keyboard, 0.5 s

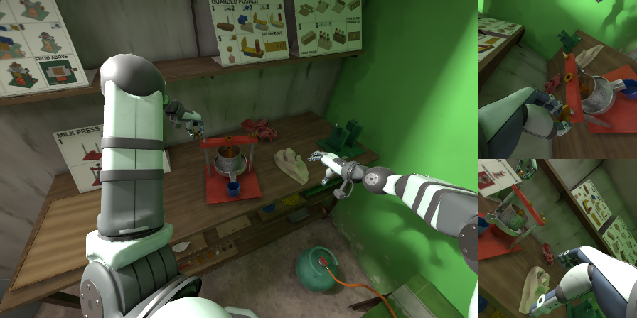R 281 460 420, -16 91 38, -34 -41 85, 81, tips 13 -10 103, 18 89 104, 3 90 105, -11 90 102. L -168 404 567, -1 100 4, -73 2 -68, 14, tips 13 -24 105, 20 -51 105, 6 -51 106, -8 -35 50. Base. Head 37 44. Camera 705, 0 69 72, 100 0 0

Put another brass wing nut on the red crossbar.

L> d19 f11 w12 e5 x14
